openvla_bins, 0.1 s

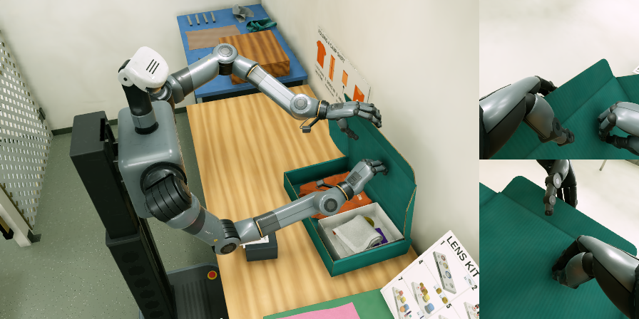R 459 30 1305, 84 -9 53, 25 -80 -54, 0, tips 17 40 123, 24 52 124, 6 49 123, -13 49 120. L 406 -96 1266, 76 60 25, -57 45 69, 75, tips 16 -2 123, 28 -94 125, 6 -92 125, -17 -92 121. Base. Camera 1214, -6 -72 -69

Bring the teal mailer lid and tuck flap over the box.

128 128 128 128 128 128 0 128 128 128 128 128 128 128 128 128 128 128 128 127 130 128 128 128 128 194 128 128 128 127 128 129 128 128 128 128 128 128 128 128 128
